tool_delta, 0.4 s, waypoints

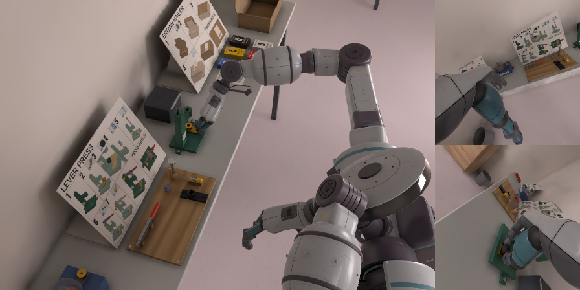R -78 1430 1310, -44 90 6, -34 -10 -94, 9, tips 15 36 153, 27 76 153, 9 55 79. L 142 1115 639, 0 100 0, 100 0 -6, 119, tips 21 14 152, 30 -130 154, 6 -130 154. Base. Camera 1460, -1 76 65, 100 1 0

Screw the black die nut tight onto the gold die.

R500500500513496527491t516534487i502474489m500501499 L500500500 B500500500
